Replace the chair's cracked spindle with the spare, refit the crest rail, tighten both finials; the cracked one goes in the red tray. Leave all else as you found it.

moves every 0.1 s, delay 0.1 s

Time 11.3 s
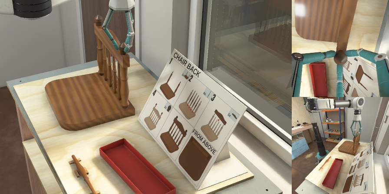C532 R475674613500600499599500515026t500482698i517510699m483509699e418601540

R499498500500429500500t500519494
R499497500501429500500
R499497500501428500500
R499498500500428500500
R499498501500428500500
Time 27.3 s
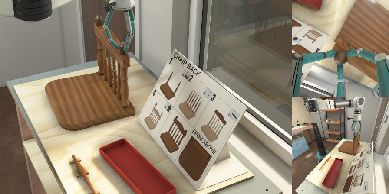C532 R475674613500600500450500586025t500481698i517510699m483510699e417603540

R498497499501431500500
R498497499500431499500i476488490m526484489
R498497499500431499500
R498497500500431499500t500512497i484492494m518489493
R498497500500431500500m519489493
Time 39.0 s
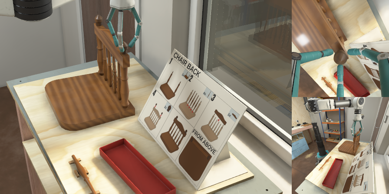C532 R475673613499600500574500433038t500474700i522513699m478512699e418602540

hold
hold
R499499499500501499500
hold
hold
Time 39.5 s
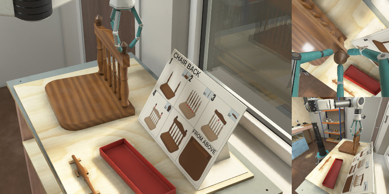C532 R475673613500600500562500422038t500474700i522513699m478512699e418602540

R498498499
R498498499500499500500t500505500i496498500m504498500
R498499499500498500500
R498499499500497500500t500505500i496498500m504498500
R498499499500497500500t500501500i500500501m501500500
R498499499500485500500t500507498i493496498m508496498
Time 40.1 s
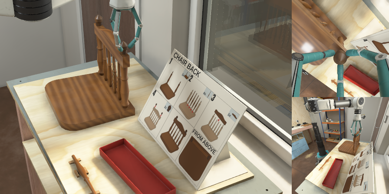C532 R475673613500600500564500423030t500479700i518511699m481511700e418602540

R498499499500464500500t500510497i489493496m512493496
R498498499500445500500t500510497i489493496m513493496
R498498499500434500500t500512496i487492495m516492494
R498498499500430500500t500514495i485490494m518491493
R499498499501428500500
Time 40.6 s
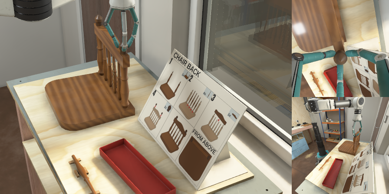C532 R475674613500600499596500473026t500481699i517510699m482510699e418603540

R499498499501428500500t500513496
R499498499500427500500
R499498499500427500500t500515495i482489493m520490493
R498498499500427500500t500518494i480488492m522488491
R498498499500428500500t500520493i477486490m525487490
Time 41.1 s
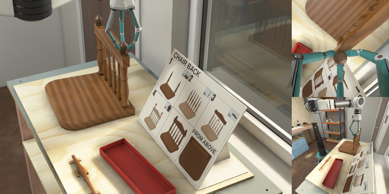C532 R475674613500600500566500575026t500481699i517510699m483509699e418602540

R498498499500428500500
R499497499500428500500t500519494
R499497500501427500500t500512496i485490494m517491494
R498498500501427500500t500514496i483490494m518491493
R498498499501427500500t500516495i481488492m521489492
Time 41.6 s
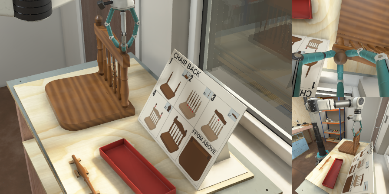C532 R475674613500600500480500598026t500481698i517510699m483509699e417602540

R498498499500427499500t500518494i478487491m523488491
R498497499500428499500t500519493i477486490m525487490
R498497499500428499500t500519494
R498497499500428500500t500512496i485491494m517491494
R498497499500427500500t500514496i482489493m519489493
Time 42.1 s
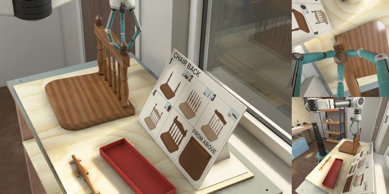C532 R476673613500600500406500534026t500481698i517510699m484510699e417602539

R498498499500427500500t500516495i479487492m522487491
R498499499500427500500t500519494i476486490m524486490
R498499499500428500500
R498498499500440499500t500518494
R498496499500461499500
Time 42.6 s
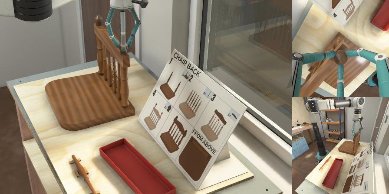C532 R475673613499600500422499438025t500482698i517510699m484510699e418603540

hold
Rt500515496i480488493m521488492
Rt500512497i484491494m517490494
hold
hold
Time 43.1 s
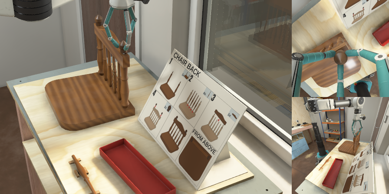C532 R476673613500600500439500421026t500481699i517510699m483510699e417602540

R498488499501501500500
R495481498501503500500
R483481494500514500500
R468490489500526500500
R457504486500540500500e492459470
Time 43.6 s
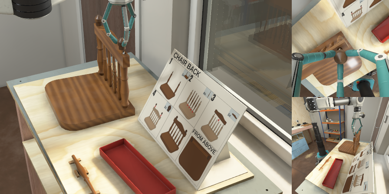C532 R472668612500600500429500429026t500481699i517510699m483509699e417596536

R452518484500548500500t500513496i482490493m518490493
R457536487501552501500t500515495i479488492m521489492
R464550489501554501500t500517494i477487490m523487490
R471560491501554501500t500518494i476486490m525487490
R474563492501554501500
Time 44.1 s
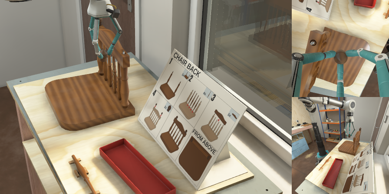C532 R457680607501600500401501484025t500482698i517510699m483509698e414585528

R476565492501553501500
R477565493501552500500
R479565495500551500500
R481565497500549500500
R485560499500542500500
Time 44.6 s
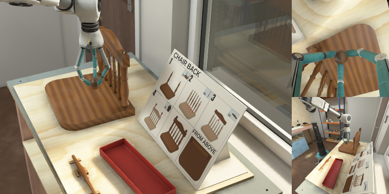C532 R448708605500600500417500555025t500482698i517510699m484510699e415589530

R489551500501534500500
R492539499501523500500t500514496i479488492m521489492
R495529499501514500500t500511497i483490494m517491494
R496523499500507499500
R498518500
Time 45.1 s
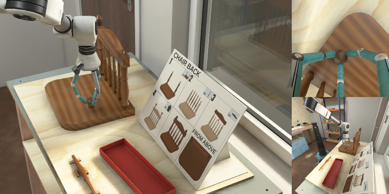C532 R445726605500600500444500583026t500482698i517510699m484510699e416599534

R498512500
hold
hold
Rt500512497i482489493m519491493
R498500499t500511497i483490494m518492494
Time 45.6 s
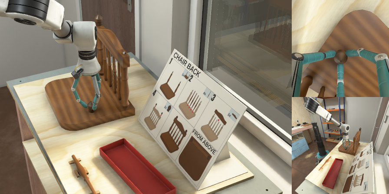C532 R445730605501600500445500584026t500482699i517510699m484510699e417603535

Rt500512496i482490493m519491493
Rt500506498i491495497m510495497
Rt500501500i500500501m500500501
Rt500499500i501500500m499500500
Rt500498500i501501500m499501500
Rt500498500i501501499m499501499
Rt500498500i502501500m498501500
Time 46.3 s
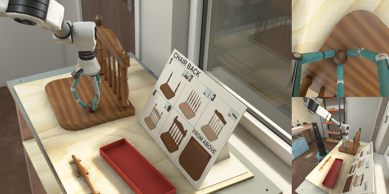C532 R445731605501600500445500584030t500479699i519511699m481511699e417603535

Rt500492500i507504500m493504500
hold
Rt500494500
Rt500498501
hold
hold
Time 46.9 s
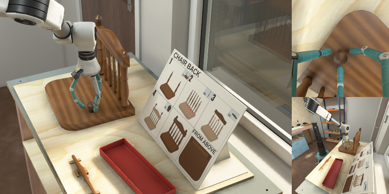C532 R445731605501600500445500584047t500470700i526515699m474515699e417603535

R499487499
R498475500500502500500
R497464507500513500500
R494460515500525500500
R492460524501539501500
R491462529500548501500
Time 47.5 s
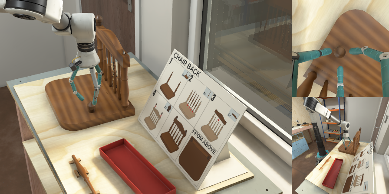C532 R444720608501600500460500592047t500470700i526515699m474515699e416598534

R490463532500554500500
R489463533500556500500
R488463533500557500500
R488462532500558500500
R487461533501558500500
